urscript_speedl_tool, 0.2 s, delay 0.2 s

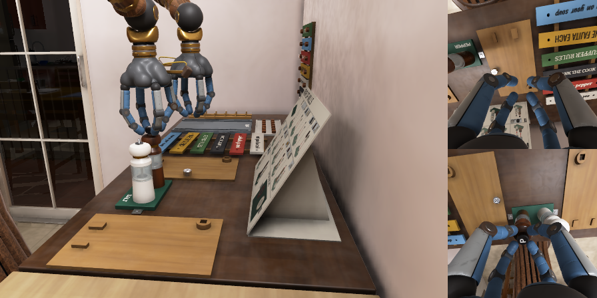R -198 209 877, 1 100 0, -84 0 -54, 34, tips 0 -27 179, 27 0 179, 0 27 179, -26 0 179. L -102 205 1076, 0 100 0, -48 0 88, 35, tips 0 27 179, 27 0 179, 0 -28 179, -27 0 179. Base. Camera 390, 0 30 95, 100 1 0

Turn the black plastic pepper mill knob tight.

speedl(in_tool([0.000, 0.000, 0.000, 0.00, 0.00, 0.00]), a=5) # right
rq_move(223) # right
set_thumb([0.000, 0.025, 0.000]) # right
set_index([-0.021, 0.000, 0.000]) # right
set_middle([0.000, -0.027, -0.003]) # right
set_ring([0.021, 0.000, 0.001]) # right
speedl(in_tool([0.000, 0.000, 0.000, 0.00, 0.00, 0.00]), a=5) # left
rq_move(209) # left
set_thumb([0.000, 0.000, 0.000]) # left
set_index([0.000, 0.000, 0.000]) # left
set_middle([0.000, 0.000, 0.000]) # left
set_ring([0.000, 0.000, 0.000]) # left
set_base([0.000, 0.000, 0.00])
